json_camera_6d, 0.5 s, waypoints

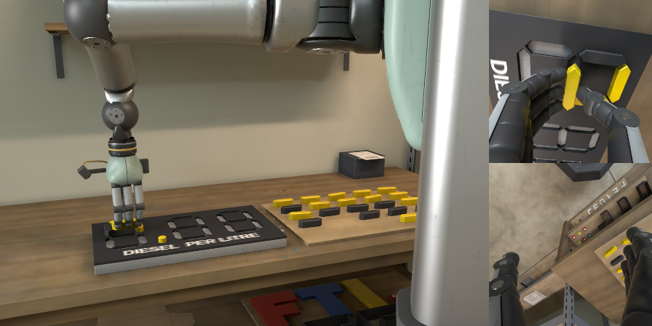R 588 -79 958, 1 97 22, -96 -5 28, 126, tips 0 -75 145, 23 74 147, 0 74 147, -23 74 147. L -263 124 1056, 1 98 22, -37 -20 91, 12, tips 0 16 145, 23 -13 147, 0 -15 146, -23 -15 146. Base. Camera 425, -1 -97 -23
{"right": {"position": [0.588, -0.079, 0.958], "rotation": [-0.287, 0.218, -0.933, -0.958, -0.052, 0.283], "gripper": 0.126, "thumb": [0.000, -0.075, 0.145], "index": [0.023, 0.074, 0.147], "middle": [0.000, 0.074, 0.147], "ring": [-0.023, 0.074, 0.147]}, "left": {"position": [-0.263, 0.124, 1.056], "rotation": [-0.928, 0.089, -0.363, -0.373, -0.198, 0.906], "gripper": 0.012, "thumb": [0.000, 0.016, 0.145], "index": [0.023, -0.013, 0.147], "middle": [0.000, -0.015, 0.146], "ring": [-0.023, -0.015, 0.146]}, "base": [0.000, 0.000, 0.000]}

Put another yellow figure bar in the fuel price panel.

{"right": {"position": [0.588, -0.079, 0.958], "rotation": [-0.287, 0.219, -0.932, -0.958, -0.053, 0.283], "gripper": 0.126, "thumb": [0.000, -0.075, 0.145], "index": [0.023, 0.074, 0.147], "middle": [0.000, 0.074, 0.147], "ring": [-0.023, 0.074, 0.147]}, "left": {"position": [-0.266, 0.143, 1.059], "rotation": [-0.927, 0.088, -0.364, -0.375, -0.198, 0.906], "gripper": 0.000, "thumb": [0.000, 0.010, 0.143], "index": [0.023, -0.011, 0.146], "middle": [0.000, -0.011, 0.145], "ring": [-0.023, -0.011, 0.145]}, "base": [0.000, 0.000, 0.000]}
